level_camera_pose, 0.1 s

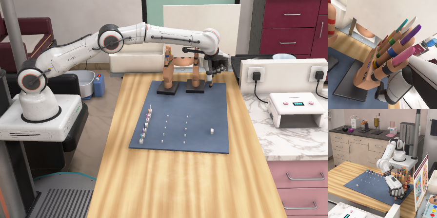R 218 775 1614, 7 100 1, 31 -3 95, 18, tips 24 39 154, 24 95 156, 9 62 105, -14 57 94, -31 55 85. Base. Camera 823, -1 50 87, 100 2 0
R554694653507600501531497595018t500500500i500500500m500500500r500500500l500500500 B500500500

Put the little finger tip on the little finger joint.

R555696653507600501531496595018t500499500r500500499
